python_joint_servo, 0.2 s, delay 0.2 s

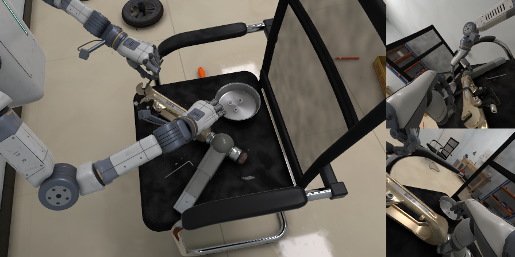R joints 16 32 -18 90 64 -51 -37, 493 -149 532, 18 18 -97, 69 67 25, 88, tips 15 -5 124, 21 99 125, 4 99 125, -12 99 122, -28 99 105. L joints 10 41 -49 127 8 -38 32, 378 -3 591, 32 -33 -89, -69 56 -46, 0, tips 17 -37 106, 19 -52 108, 7 -44 65, -10 -42 57, -21 -41 52. Torso joints 301. Camera 426 -604 1312, 4 49 -87, 98 -20 -7
right.servo_j([0.276, 0.561, -0.318, 1.575, 1.110, -0.898, -0.652])
right.gripper.move(0.088)
right.move_thumb(0.015, -0.005, 0.124)
right.move_index(0.021, 0.099, 0.125)
right.move_middle(0.004, 0.099, 0.125)
right.move_ring(-0.012, 0.099, 0.122)
right.move_little(-0.028, 0.099, 0.105)
left.servo_j([0.179, 0.709, -0.863, 2.213, 0.132, -0.672, 0.566])
left.gripper.move(0.000)
left.move_thumb(0.017, -0.037, 0.106)
left.move_index(0.019, -0.052, 0.108)
left.move_middle(0.007, -0.044, 0.065)
left.move_ring(-0.010, -0.042, 0.057)
left.move_little(-0.021, -0.041, 0.052)
torso.move(0.301)

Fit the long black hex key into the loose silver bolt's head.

right.move_thumb(0.015, -0.005, 0.125)
right.move_little(-0.028, 0.099, 0.106)
left.servo_j([0.419, 0.755, -0.997, 2.137, 0.438, -0.584, 0.430])
left.move_thumb(0.018, -0.040, 0.104)
left.move_index(0.020, -0.047, 0.105)
left.move_ring(-0.011, -0.043, 0.057)
